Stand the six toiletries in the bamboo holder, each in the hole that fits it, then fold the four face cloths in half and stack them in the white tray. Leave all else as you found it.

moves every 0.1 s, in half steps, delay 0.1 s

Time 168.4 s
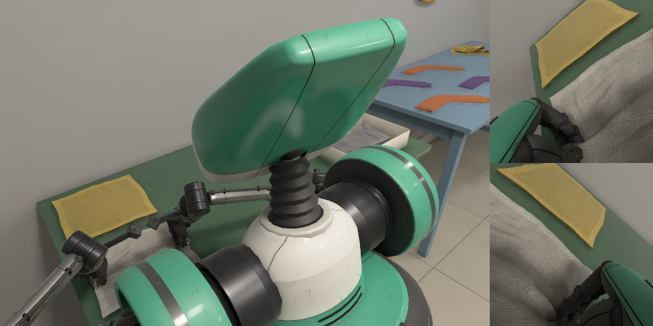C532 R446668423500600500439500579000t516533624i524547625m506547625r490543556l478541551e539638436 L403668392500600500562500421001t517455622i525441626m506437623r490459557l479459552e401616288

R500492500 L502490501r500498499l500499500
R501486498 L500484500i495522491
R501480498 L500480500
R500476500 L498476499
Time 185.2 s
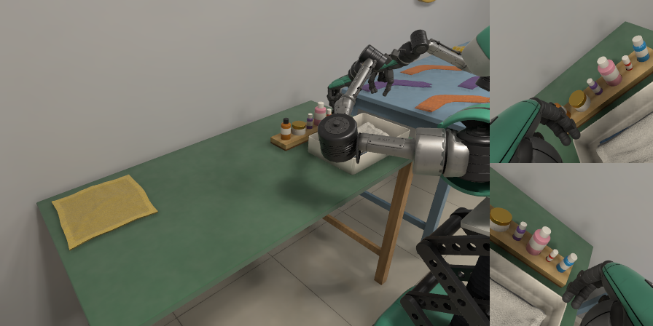C532 R618622567500600500440500580030t515524624i524569625m506569626r490540566l479539560e712608551 L575622534500600500560500420031t515476624i524430625m506430625r490460566l479461560e551603443

B502515500
L495500496500500500500 B503521500
B504528500
B505534500
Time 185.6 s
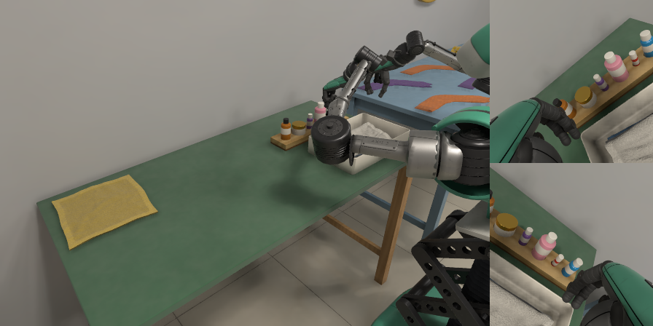C532 R613622564500600500440500580030t515524624i524569625m506569626r490540566l479539560e707608548 L570622531500600500560500420031t515476624i524430625m506430625r490460566l479461560e546603441

B506539500
B507543500
B507548500
B508553500
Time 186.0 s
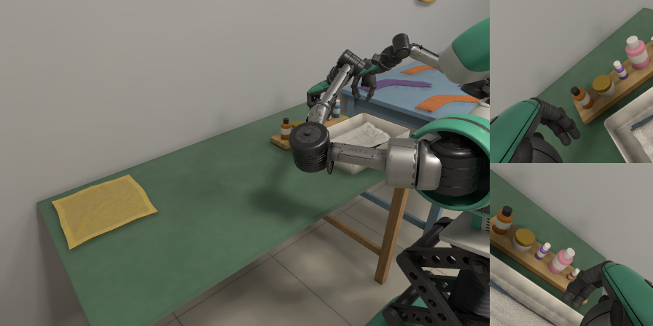C532 R597622554500600500440500580030t515524624i524569625m506569626r490540566l479539560e693608540 L553622522500600500560500420031t515476624i524430625m506430625r490460566l479461560e532603432

B509558500
B510562500
B510565501
B510568501
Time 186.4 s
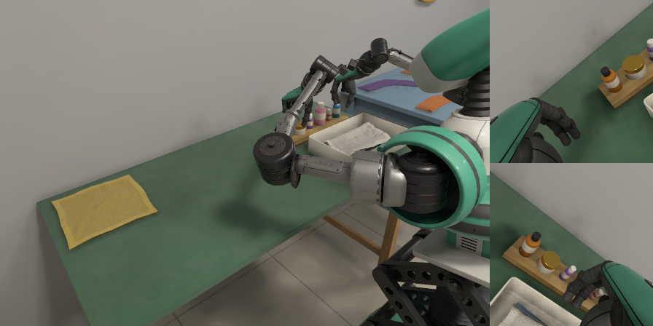C532 R575622542500600500440500580030t515524624i524569625m506569626r490540566l479539560e672608527 L531622509500600500560500420031t515476624i524430625m506430625r490460566l479461560e511603420

B510570500
B511572500
B511573500
B511574500
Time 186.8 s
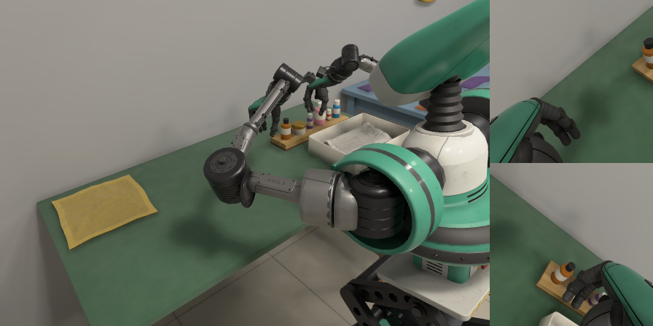C532 R548622526500600500440500580030t515524624i524569625m506569626r490540566l479539560e646608512 L505622493500600500560500420031t515476624i524430625m506430625r490460566l479461560e485603405

B511574500
B512574500
B511573500
B511572500
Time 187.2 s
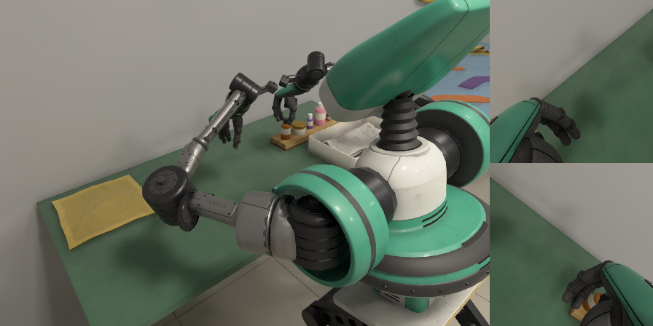C532 R521622510500600500440500580030t515524624i524569625m506569626r490540566l479539560e618608496 L477622477500600500560500420031t515476624i524430625m506430625r490460566l479461560e457603389

B510570500
B510568500
B510565501
B510561501
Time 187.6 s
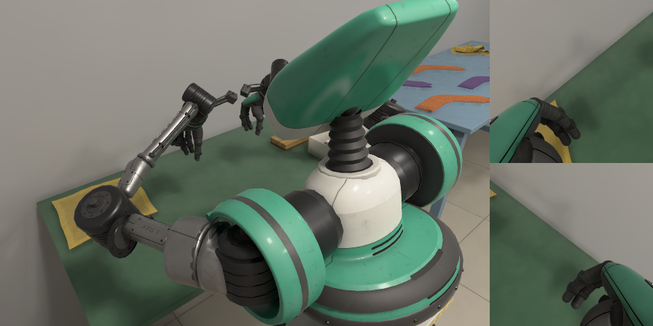C532 R498622496500600500440500580030t515524624i524569625m506569626r490540566l479539560e592608481 L454622464500600500560500420031t515476624i524430625m506430625r490460566l479461560e431603373

B509557500
B508553500
B507549500
B506544500
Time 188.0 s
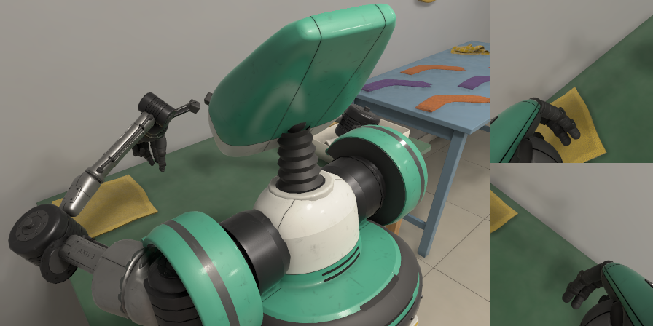C532 R476622484500600500440500580030t515524624i524569625m506569626r490540566l479539560e570608468 L432622451500600500560500420031t515476624i524430625m506430625r490460566l479461560e409603361

B506538500
B505533500
B504527500
B503521500
